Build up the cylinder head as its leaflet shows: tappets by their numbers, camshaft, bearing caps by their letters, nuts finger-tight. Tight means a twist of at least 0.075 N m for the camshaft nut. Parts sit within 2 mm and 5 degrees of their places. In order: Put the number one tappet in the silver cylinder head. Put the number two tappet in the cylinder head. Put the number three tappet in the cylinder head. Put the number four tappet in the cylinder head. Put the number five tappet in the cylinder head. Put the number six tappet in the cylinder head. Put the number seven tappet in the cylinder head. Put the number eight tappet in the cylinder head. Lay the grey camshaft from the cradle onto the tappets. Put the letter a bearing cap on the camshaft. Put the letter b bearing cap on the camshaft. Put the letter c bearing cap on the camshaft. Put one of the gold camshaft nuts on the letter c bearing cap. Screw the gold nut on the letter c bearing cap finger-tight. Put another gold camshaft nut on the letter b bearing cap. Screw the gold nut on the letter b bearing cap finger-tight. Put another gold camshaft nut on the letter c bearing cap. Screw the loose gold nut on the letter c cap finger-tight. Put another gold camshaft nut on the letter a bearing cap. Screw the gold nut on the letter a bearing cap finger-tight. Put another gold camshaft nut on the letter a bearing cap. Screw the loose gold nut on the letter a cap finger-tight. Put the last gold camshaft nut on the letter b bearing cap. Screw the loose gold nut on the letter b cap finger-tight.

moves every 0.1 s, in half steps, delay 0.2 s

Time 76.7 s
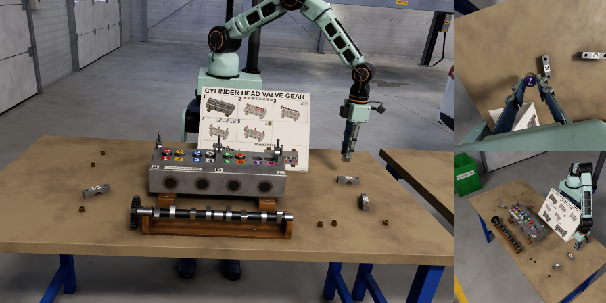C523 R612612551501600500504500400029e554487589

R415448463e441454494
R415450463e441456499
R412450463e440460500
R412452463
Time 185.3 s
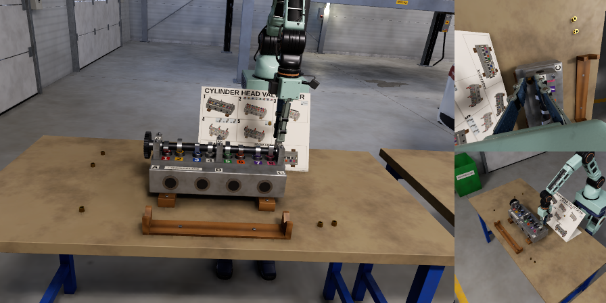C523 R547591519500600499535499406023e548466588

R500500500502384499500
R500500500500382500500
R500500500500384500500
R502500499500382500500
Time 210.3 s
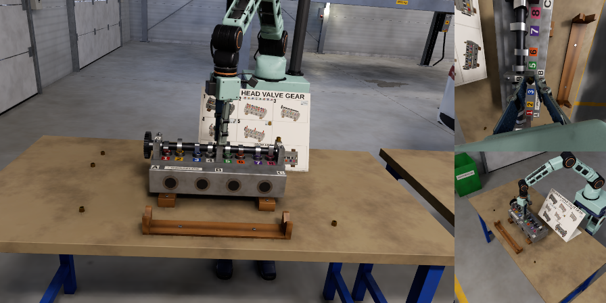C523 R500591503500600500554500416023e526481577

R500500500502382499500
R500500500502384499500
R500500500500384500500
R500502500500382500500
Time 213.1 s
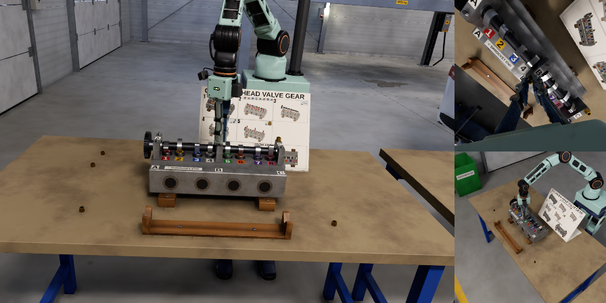C523 R500591503500600499560501580012e511484582

R501502502501618502500
R501502502501616502500e525496490
R501502502500618500500
R501502502500618500500
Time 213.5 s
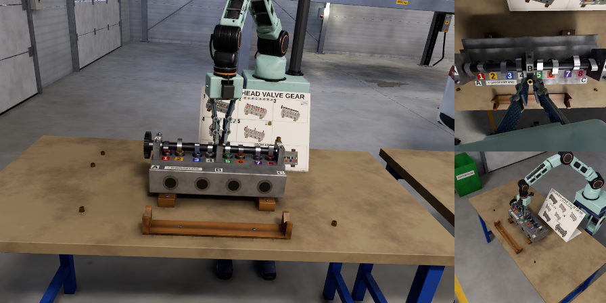C523 R500591503500600499600500505012e518482580

R501502502502618499500
R501502502502616499500
R501502502500618500500
R501502502500616500500
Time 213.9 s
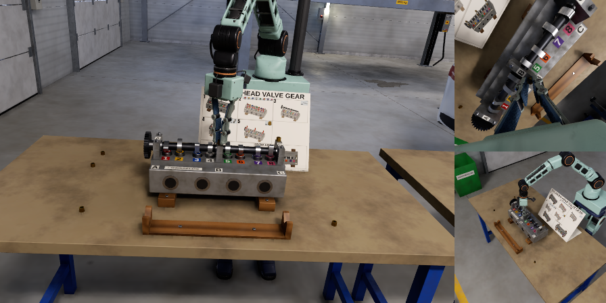C523 R500591503500600500568499427012e524482578

R501502502500618500500
R501502502500616500500
R503502501500618500500
R503500501500616500500
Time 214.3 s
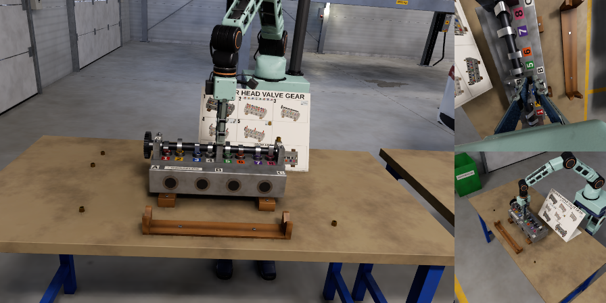C523 R500591503500600499487499401012e531482575

R503500501500618500500
R503500501500618500500
R503500501500616500500
R503500501500616500500
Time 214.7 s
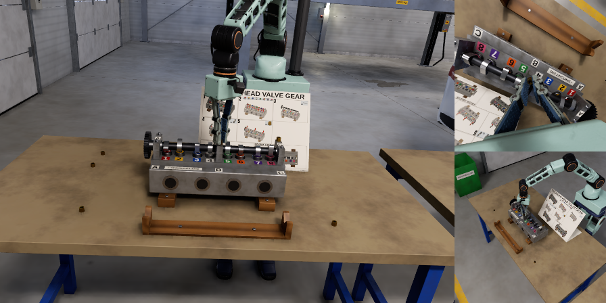C523 R500591503500600499416500446012e537483573

R503500501500614500500e522510490
R500500500500608500510
R500500500500570500500
hold
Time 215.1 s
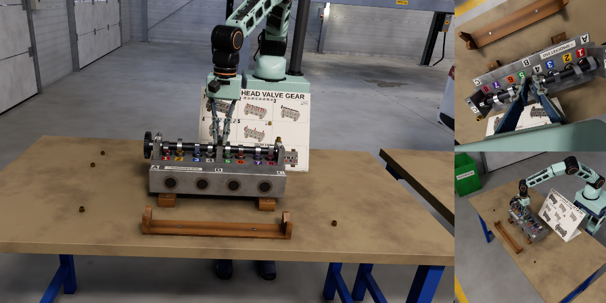C523 R500591503500600499404500527013e543485571

R500500500500504500500
R500500500500492500500
R500500500500452500500
R500500500500408500500
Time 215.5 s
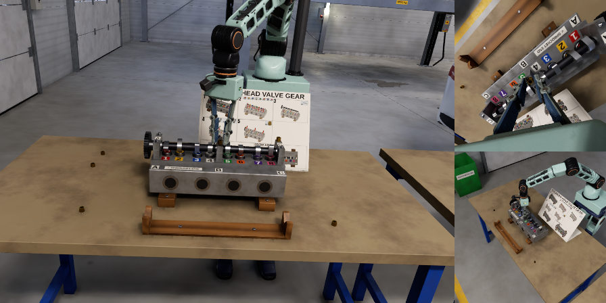C523 R500591503500600499407500536023e544485571

R498500501500386500500
R500500500500384500500
R500500500500382500500
R500500500500384500500
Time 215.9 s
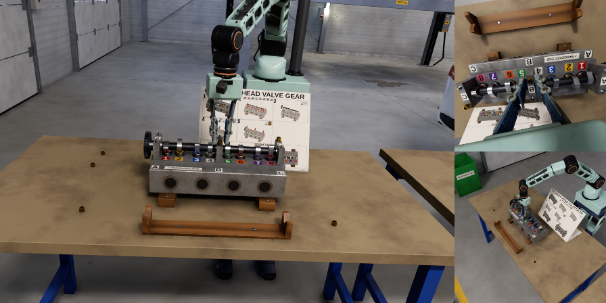C523 R500591503500600500408500461023e538483573

R500500500500384500500
R500500500500384500500
R500500500500382500500
R500500500500380500500
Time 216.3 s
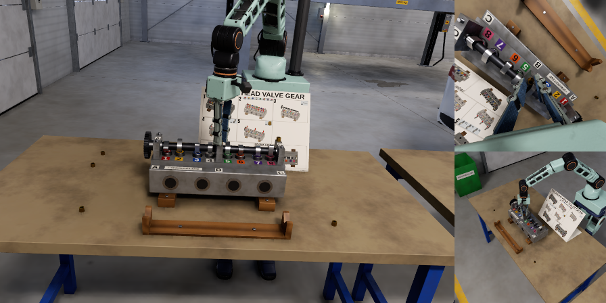C523 R500591503500600499481499402023e532482575

R500500500500384500500
R500500500500384500500
R500500500500384500500
R500500500500382500500e462502511
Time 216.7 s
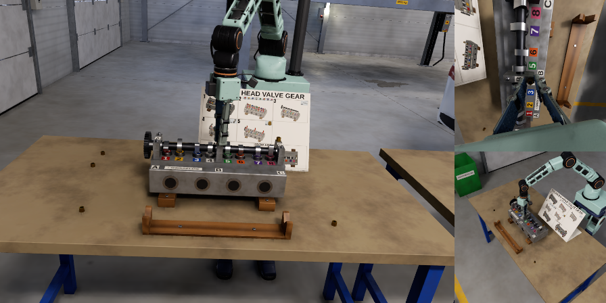C523 R500591503500600499554499416023e526481577

R500500500502386499500
R498500501500384500500
R500502500500384500500
R500500500500382500500
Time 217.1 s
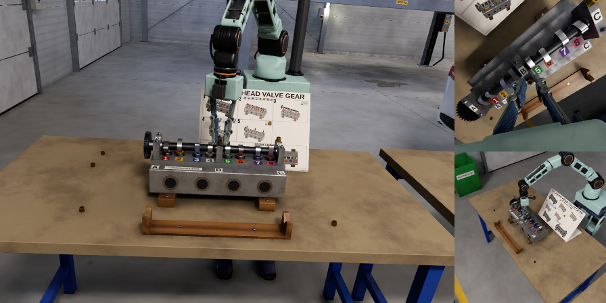C523 R500591503500600499600500498023e519482580

R500500500500382500500
R500500500500382500500
R500500500500384500500
R500500500500384500500
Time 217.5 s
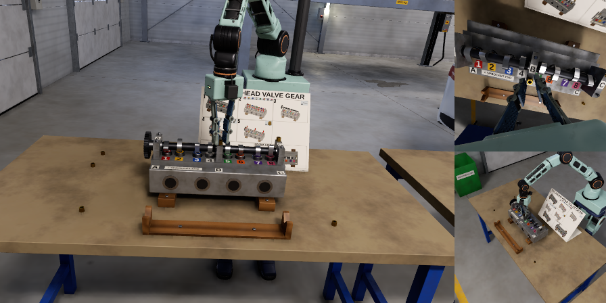C523 R500591503500600499573500568023e513484581

R500502500500382500500
R500502500500392500485
R500500500500432500500
R500500500500474500500
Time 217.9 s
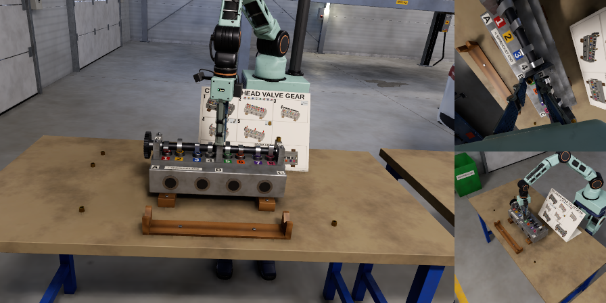C523 R500591503500600499498501600019e507486583

hold
hold
hold
hold
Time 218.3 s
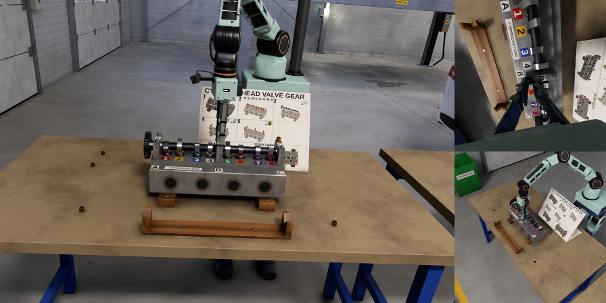C523 R500591503500600499486501599012e506486583

hold
R501500502500548500500e505498497
R501500502500598500500
R501500502500616500500
R501500502500618500500
R501500502500618500500
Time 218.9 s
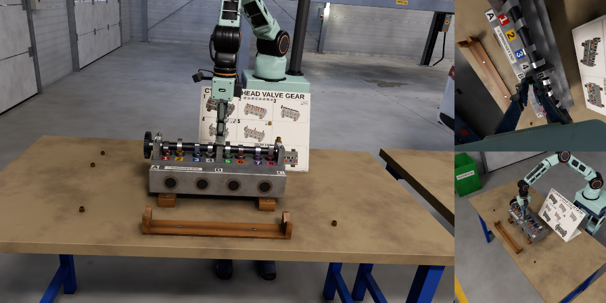C523 R500591503500600499531501595012e509485582

R501500502500618500500
R501500502502616499500
R501500502502616499500
R501500502500616500500
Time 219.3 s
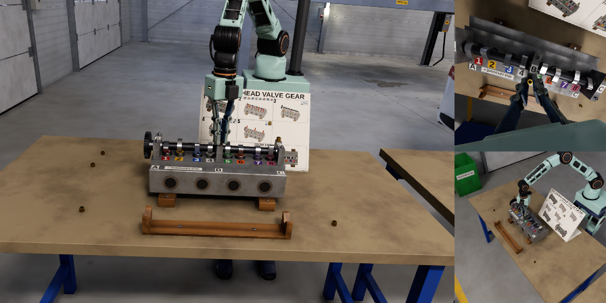C523 R500591503500600499593500537012e516483580

R501500502500618500500
R501500502500616500500
R501500502500616500500e525498490
R501500502500616500500
